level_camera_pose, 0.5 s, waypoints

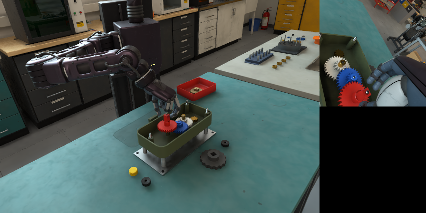R -5 376 599, -2 100 0, 98 2 -20, 29, tips 13 19 104, 20 61 105, 4 59 104, -8 36 49, -18 34 44. Camera 518, -3 51 86, 100 6 0
R499594400498600500598502480029t500500500i500500500m500500500r500500500l500500500

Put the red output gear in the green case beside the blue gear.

R499593400498600501598502480035t500492501i499508501m500494496r500498506l501499504
